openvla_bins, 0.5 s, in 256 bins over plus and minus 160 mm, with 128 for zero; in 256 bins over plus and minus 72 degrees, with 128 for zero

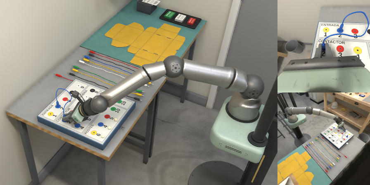R -343 117 1674, -77 30 56, 29 -63 72, 11. Camera 1284, 6 -74 -67

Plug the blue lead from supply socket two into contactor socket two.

128 128 128 128 128 128 60
